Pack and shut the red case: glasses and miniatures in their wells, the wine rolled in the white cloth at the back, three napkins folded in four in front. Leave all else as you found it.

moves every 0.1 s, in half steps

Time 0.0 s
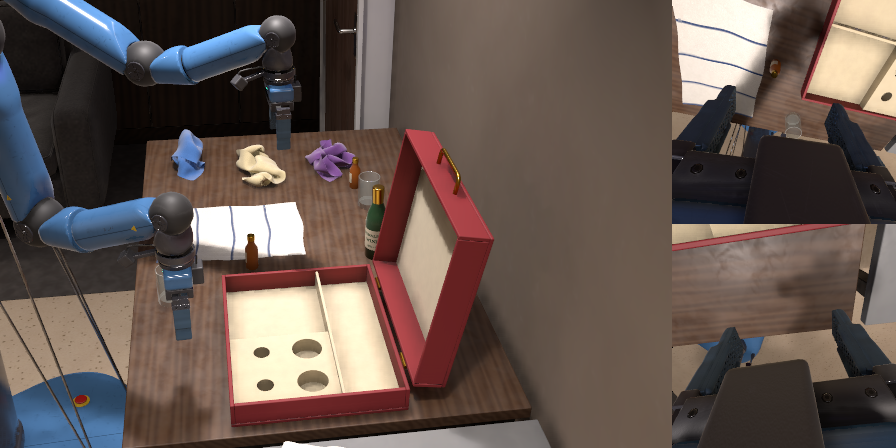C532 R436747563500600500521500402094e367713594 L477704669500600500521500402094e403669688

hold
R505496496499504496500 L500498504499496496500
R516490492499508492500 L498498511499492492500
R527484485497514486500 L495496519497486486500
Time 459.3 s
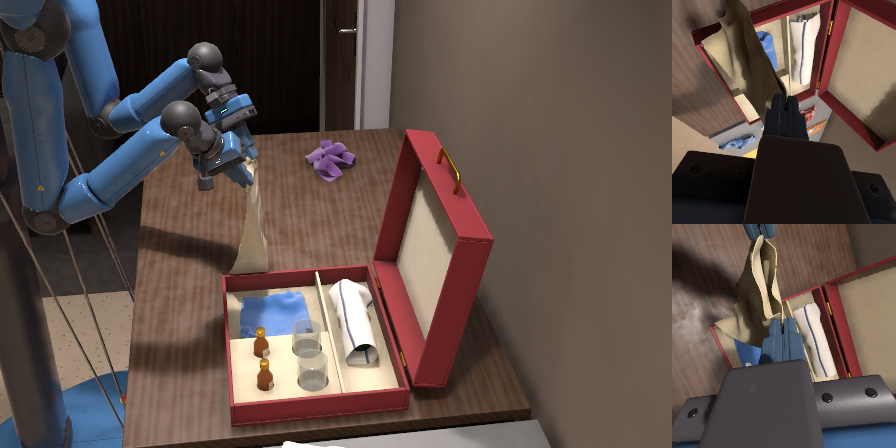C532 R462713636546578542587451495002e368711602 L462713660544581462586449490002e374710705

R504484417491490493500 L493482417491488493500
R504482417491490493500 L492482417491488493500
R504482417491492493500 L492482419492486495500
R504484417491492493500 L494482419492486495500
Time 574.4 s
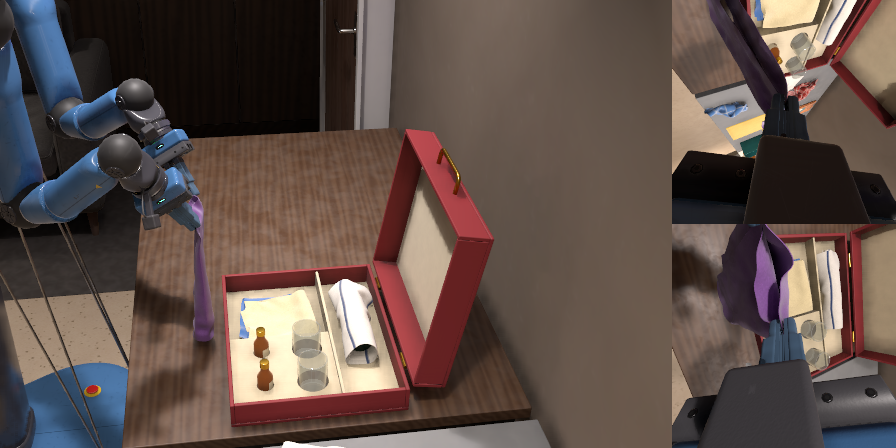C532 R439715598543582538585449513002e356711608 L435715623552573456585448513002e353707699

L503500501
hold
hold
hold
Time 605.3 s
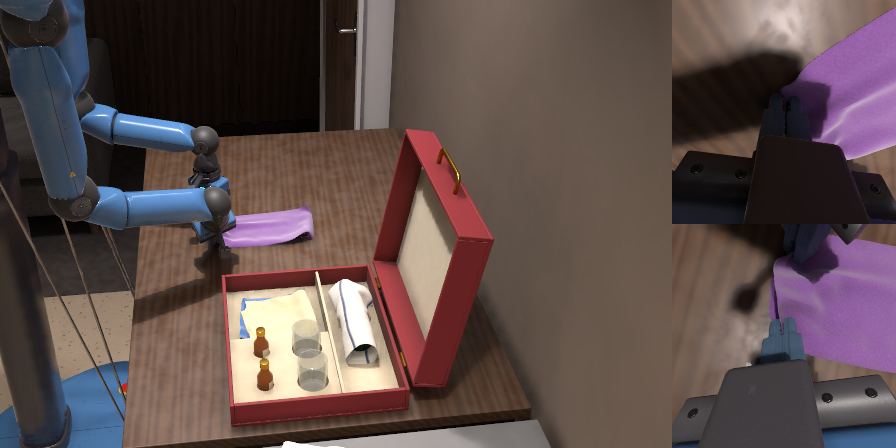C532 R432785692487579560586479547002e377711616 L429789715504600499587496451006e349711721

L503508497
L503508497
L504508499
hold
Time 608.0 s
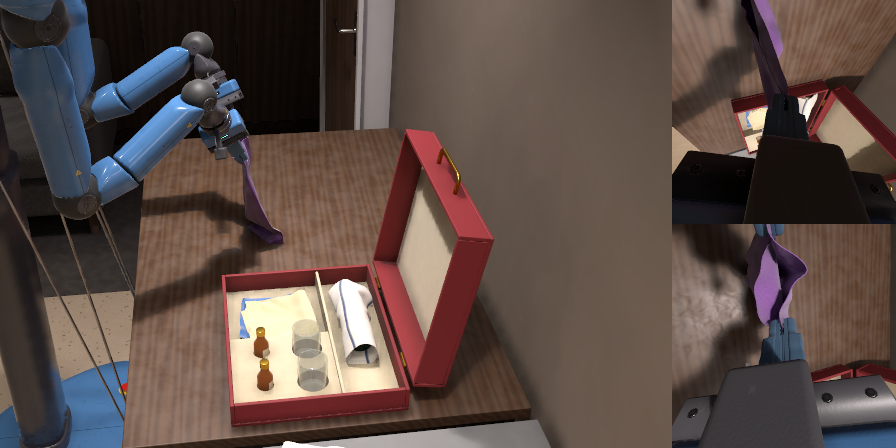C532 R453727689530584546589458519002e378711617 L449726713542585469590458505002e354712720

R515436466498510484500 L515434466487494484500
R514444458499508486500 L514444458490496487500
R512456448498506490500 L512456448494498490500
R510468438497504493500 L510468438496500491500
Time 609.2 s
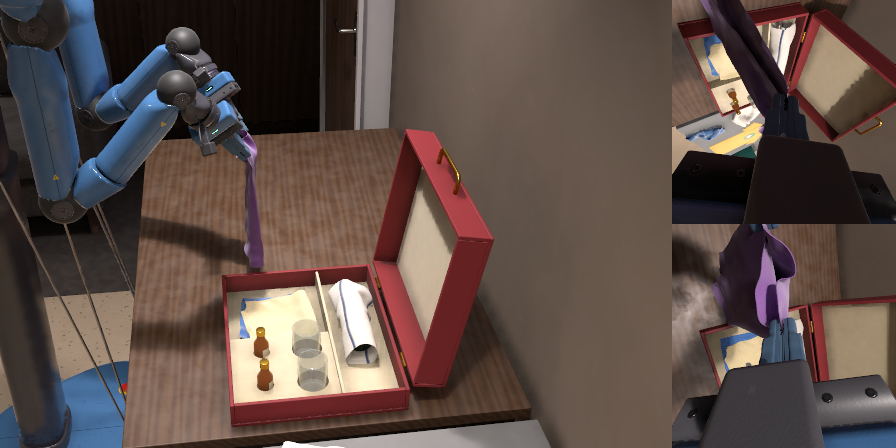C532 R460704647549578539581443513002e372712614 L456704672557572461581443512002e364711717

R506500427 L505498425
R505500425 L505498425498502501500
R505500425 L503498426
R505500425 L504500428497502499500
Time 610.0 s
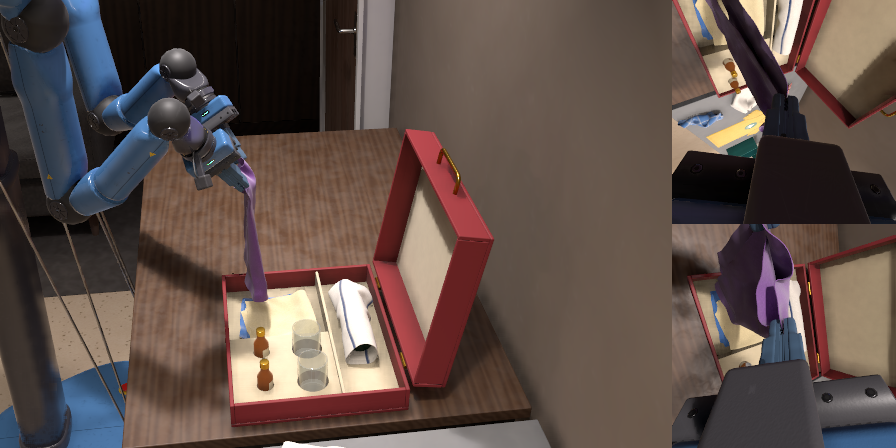C532 R462704614549578539581443513002e377711613 L458704639557571458581442512002e375708705

R507500429 L502500428
R504500445 L502498444
R503500463 L503498463498500501500
R502500482 L500500483
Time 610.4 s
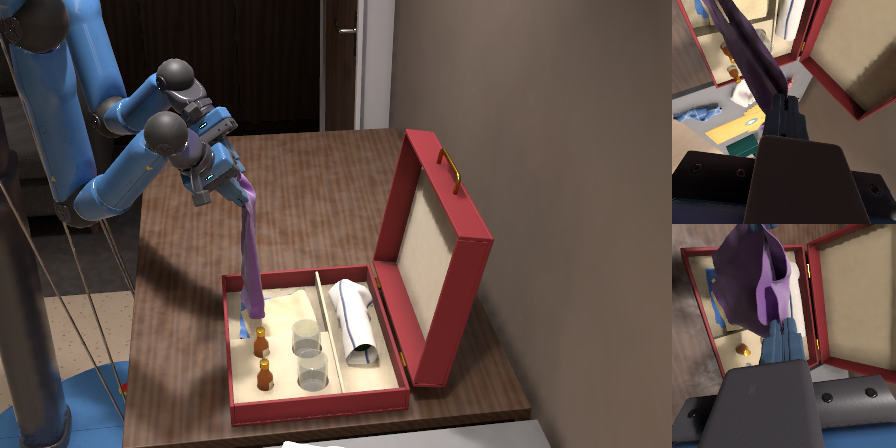C532 R463704602549578539581443513002e382711609 L459704626557570457581442512002e378706699

hold
R499498503499502498500 L499498503
hold
hold
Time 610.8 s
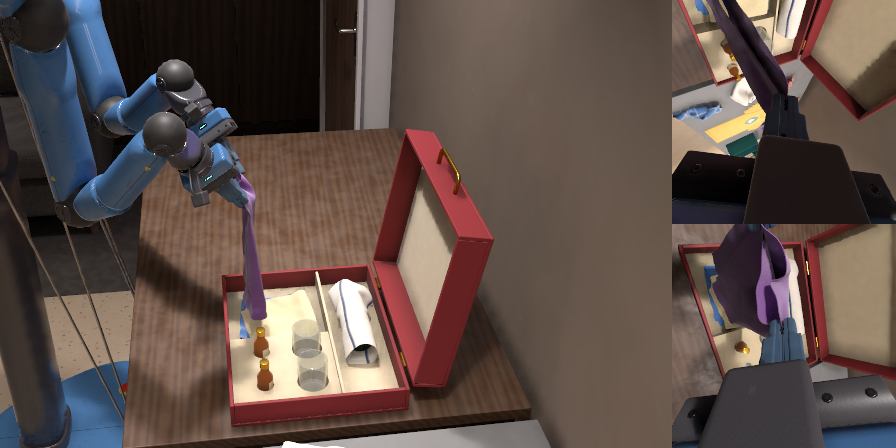C532 R463704601550578539581442512002e382711609 L459704626556570457581443512002e378706699

hold
hold
hold
hold
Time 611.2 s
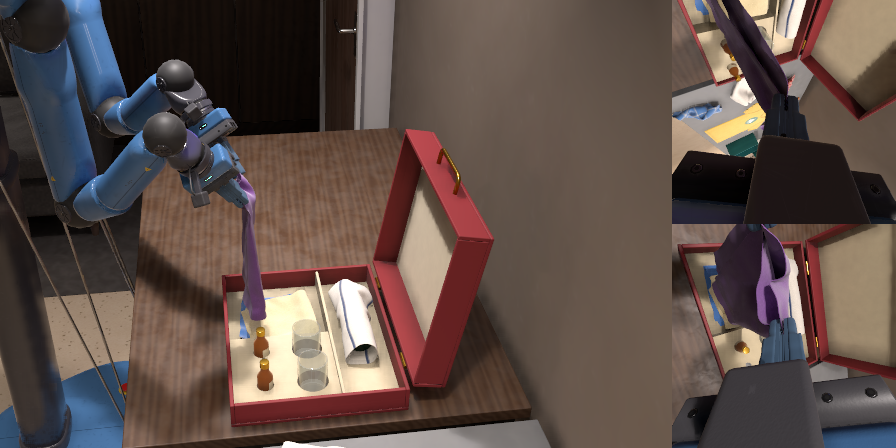C532 R463704601550578539581442512002e382711609 L459704626556570457581443512002e378706699

hold
hold
hold
R499500498
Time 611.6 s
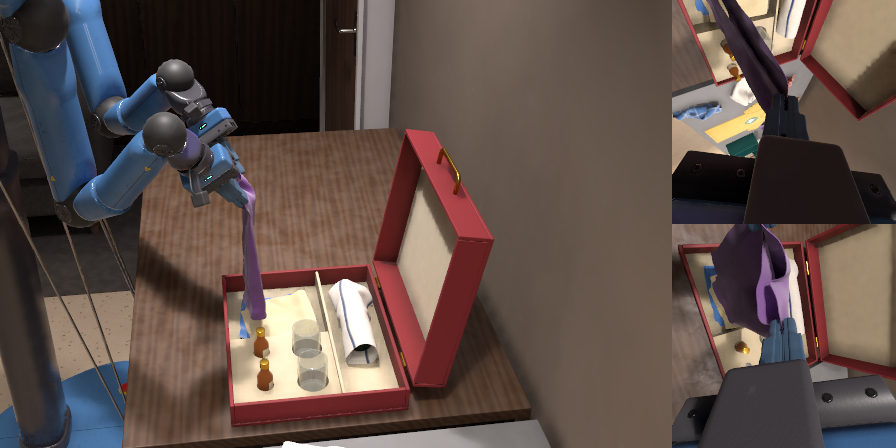C532 R463704601550578539581442512002e382711609 L459704626557570457581443512002e378706699

hold
hold
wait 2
R503498518 L504500516
R507498536 L507500536
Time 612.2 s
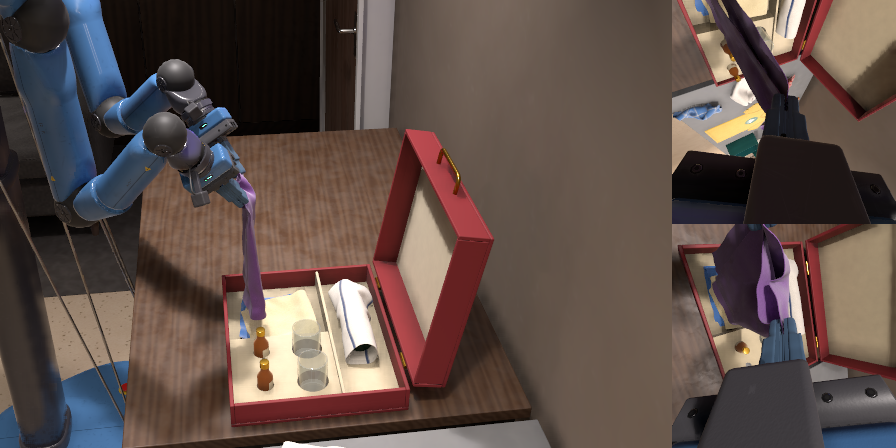C532 R463704603550578539581442512002e382711609 L459704627557570457581443512002e378706699

R510500554500498500500 L511500556503498501500
R513498568 L514500570
R514498574503500501500 L513500572503498501500
R514498574503500501500 L513498572503498501500
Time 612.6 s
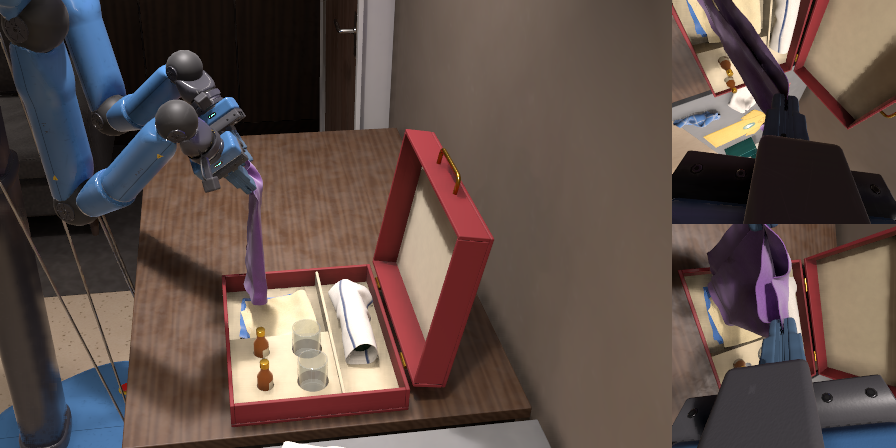C532 R466704616549578539581443512002e380711612 L462704641556571458581443513002e377708705

R513500572 L515498571503498501500
R512500570 L515500571503498501500
R512498570 L513502572504498500500
R515498571503498501500 L515500571504498500500
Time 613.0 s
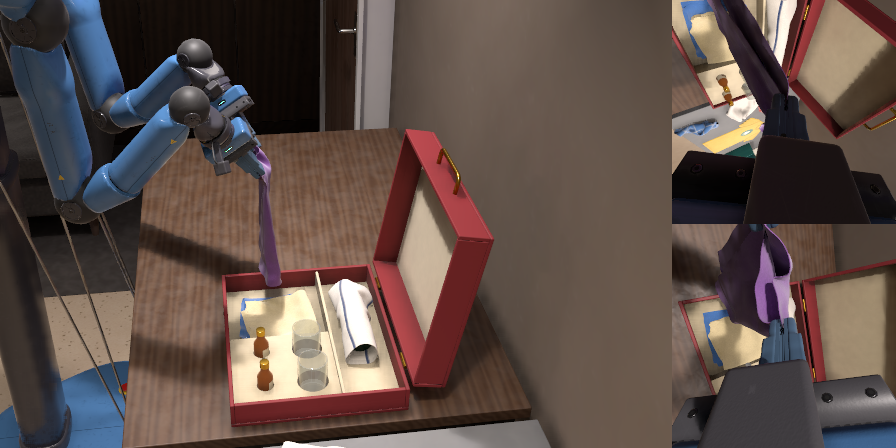C532 R469704632549578539581443512002e381711613 L465704657556573461581443512002e375709710

R517500571 L517500571503498501500
R517502571 L519502570503498501500
R520502569501500502500 L520504569503498501500
R524506568 L524506568501498504500
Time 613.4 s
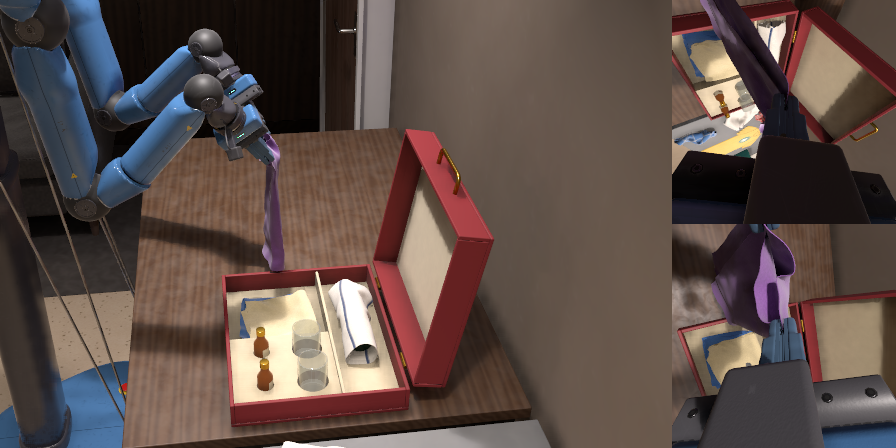C532 R473704648547579540582444513002e385711615 L469704672556574462582444512002e376709714

R526506567503498501500 L528508566
R528508566503498501500 L528508566501498502500
R528508566501498502500 L528508566503498501500
R528506566501500502500 L528508566503498501500
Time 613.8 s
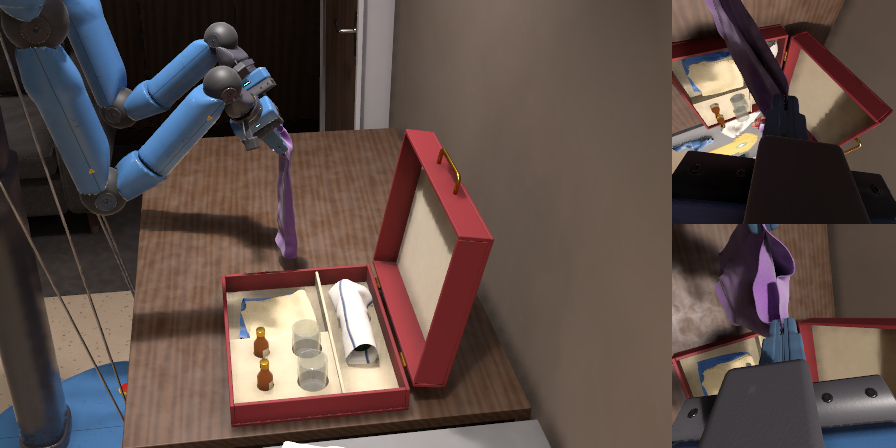C532 R479706663545579541583446513002e392709620 L475706687555575464583446512002e379709717

R528506566501500502500 L528508566501498502500
R528508566503498501500 L528508566501498504500
R527508565503498501500 L528508566
R527508565501500504500 L530508566
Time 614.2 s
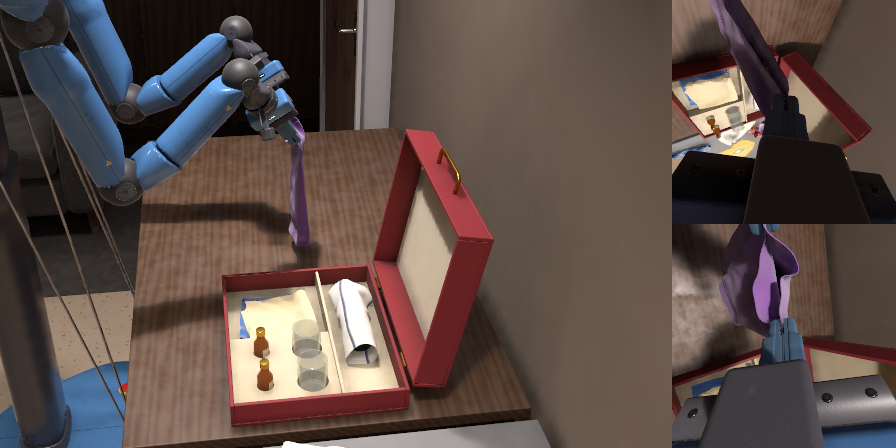C532 R485708678544579542584447513002e400707625 L482708702554577465584447513002e384708721

R528508566 L528508566501498502500
R528506566503498501500 L528508566501498504500
R528506566503498501500 L528508566
R526506561 L526506563503498501500
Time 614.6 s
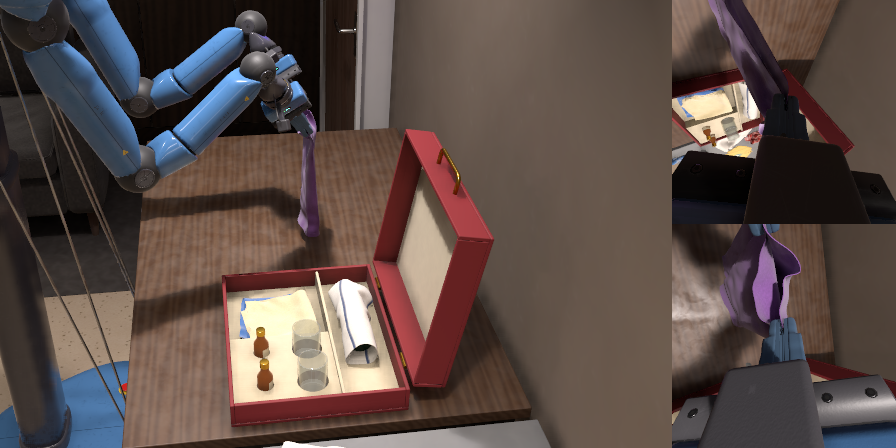C532 R491710691542580543585448513002e407703633 L487710715553578465585449513002e389705726

R514504537501500502500 L515504539
hold
hold
hold
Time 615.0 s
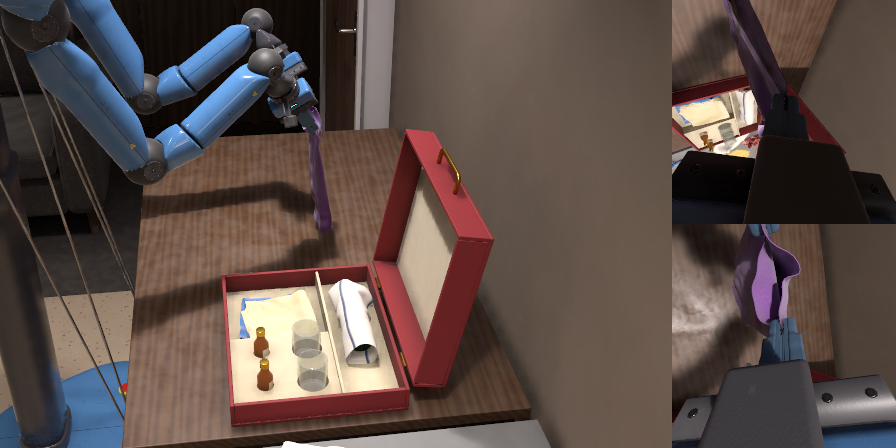C532 R494711698541580543585449513002e409702635 L490711722552578466585449513002e391705727

hold
hold
L500500500
R500500500
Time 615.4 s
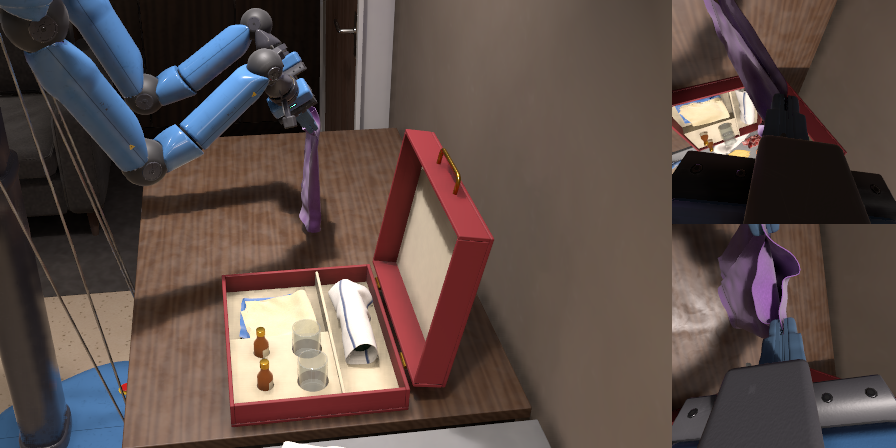C532 R494711697541580544585449513002e409702635 L490711721553578466585449513002e391705727

hold
hold
hold
R511508522 L511508522501500502500
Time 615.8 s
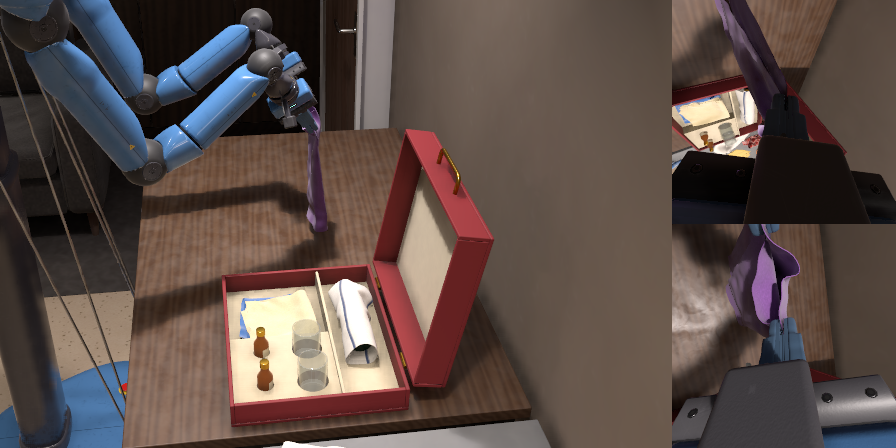C532 R493711697541580544585449513002e409702635 L490711721553578466585449513002e391705727

R521520543501500502500 L521520543501500504500
R518538540500500506500 L520538541498500507500
R509552524498498511500 L509552524498500511500
R490558506499498513500 L490556506501498513500
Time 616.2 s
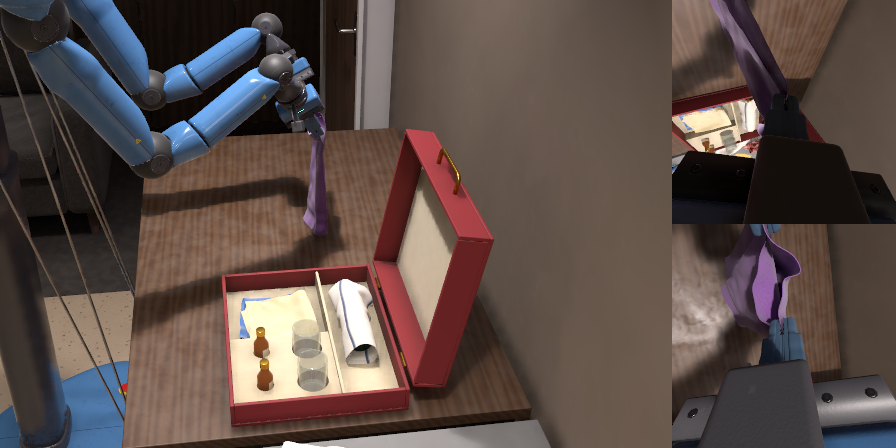C532 R497719705537582543588454514002e412699639 L493719729548581466588454513002e394703730

R472554494501500513500 L472554494503498514500
R454552486501500513500 L454552486503498514500
R443548486501498513500 L442548484503498514500
R440546489501496513500 L439546487504502511500
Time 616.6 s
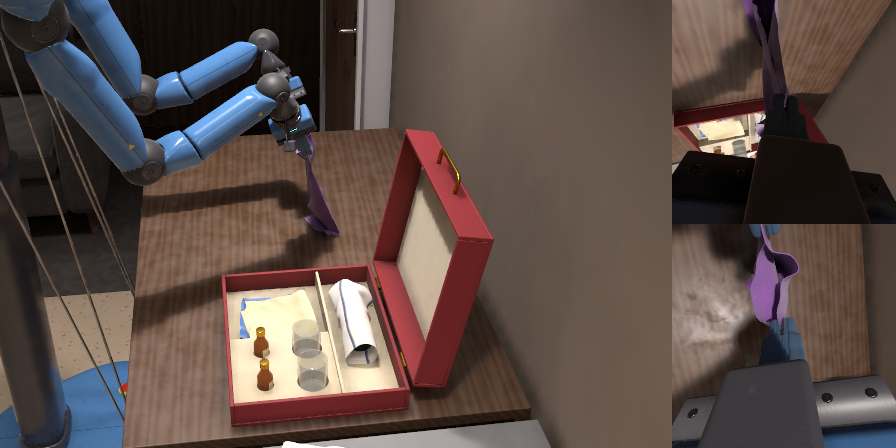C532 R488731702528585544592462514002e407703635 L485731727540586468592463514002e388706728

R441546491500494511500 L442546488506506510500
R442546488500492511500 L444546488506508510500
R443546486502492510500 L442546488508510510500
R443546486502492510500 L441544486508510510500
